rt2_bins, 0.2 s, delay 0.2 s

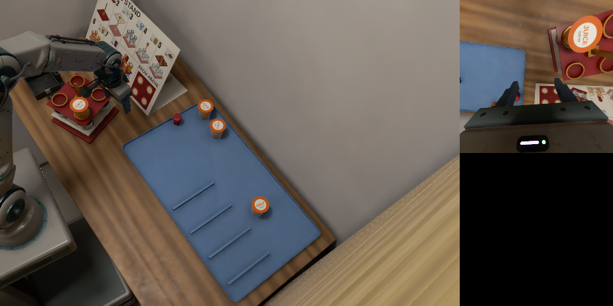R 468 200 198, 4 2 -100, -32 95 0, 75. Base. Camera 262 -564 1330, 33 34 -88, 84 -52 12

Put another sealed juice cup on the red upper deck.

0 161 117 118 129 125 134 82 128 128 128
